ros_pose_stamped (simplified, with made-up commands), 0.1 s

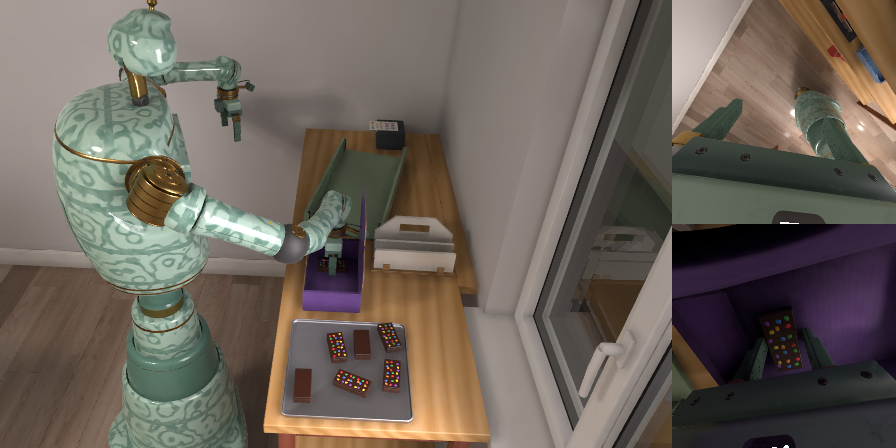R 494 -61 18, 0 0 -100, -34 -94 0, 50. L 303 469 219, 0 0 -100, 17 -98 0, 110. Base. Camera 46 -1289 1129, 28 76 -59, 95 -32 4
right_pose: {position: {x: 0.4940, y: -0.0612, z: 0.0183}, orientation: {x: -0.985, y: 0.173, z: 0.002, w: 0.001}}
right_gripper: {position: 0.0500}
left_pose: {position: {x: 0.3030, y: 0.4686, z: 0.2192}, orientation: {x: 0.996, y: 0.087, z: 0.000, w: 0.000}}
left_gripper: {position: 0.1100}
base: {forward: 0.0000, left: 0.0000, turn_left: 0.000}

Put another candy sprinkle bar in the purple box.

right_pose: {position: {x: 0.4944, y: -0.0610, z: 0.0378}, orientation: {x: -0.985, y: 0.173, z: 0.002, w: 0.001}}
left_pose: {position: {x: 0.3029, y: 0.4685, z: 0.2192}, orientation: {x: 0.996, y: 0.087, z: 0.000, w: 0.000}}
